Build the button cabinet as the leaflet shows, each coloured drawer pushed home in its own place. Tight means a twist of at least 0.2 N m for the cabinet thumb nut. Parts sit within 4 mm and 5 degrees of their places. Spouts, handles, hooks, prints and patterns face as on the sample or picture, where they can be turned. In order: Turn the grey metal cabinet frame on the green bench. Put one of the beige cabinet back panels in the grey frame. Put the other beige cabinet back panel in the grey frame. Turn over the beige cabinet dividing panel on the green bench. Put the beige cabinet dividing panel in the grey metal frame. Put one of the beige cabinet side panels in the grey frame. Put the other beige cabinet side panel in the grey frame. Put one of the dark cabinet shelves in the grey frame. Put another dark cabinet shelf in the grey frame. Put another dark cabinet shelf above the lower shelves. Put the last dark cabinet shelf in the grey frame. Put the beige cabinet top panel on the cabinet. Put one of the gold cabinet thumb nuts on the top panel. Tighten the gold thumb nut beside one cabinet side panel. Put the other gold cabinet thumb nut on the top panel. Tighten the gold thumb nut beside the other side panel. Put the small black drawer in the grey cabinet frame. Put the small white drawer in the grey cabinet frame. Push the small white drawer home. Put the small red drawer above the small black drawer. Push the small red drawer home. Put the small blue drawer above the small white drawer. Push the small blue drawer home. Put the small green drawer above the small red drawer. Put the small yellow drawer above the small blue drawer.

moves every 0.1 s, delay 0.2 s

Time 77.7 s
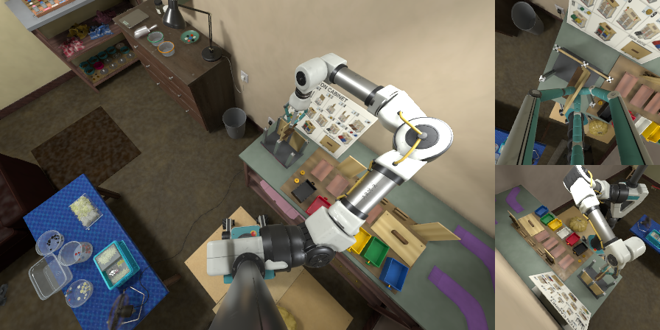C569 R553690372501600501566500425001t500489699i504502699m496502699e602601298

R499558499e506528517
R499556499
R499549498
R499537498
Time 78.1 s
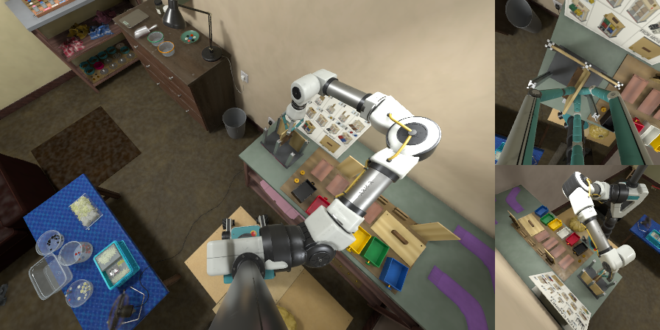C569 R553708372501600501566500425001t500489699i504502699m496502699e603606302

R499526498
R499517499
R498511499
hold
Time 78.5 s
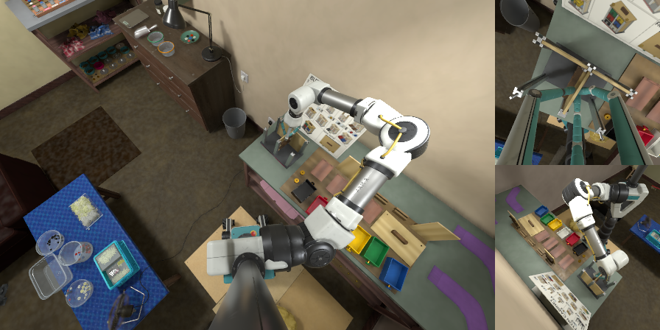C569 R553719372501600501566500425001t500489699i504502699m496502699e603611305

hold
R499502498
hold
Rt500524490i487482491m512482492
hold
Rt500518493i489488494m510488494
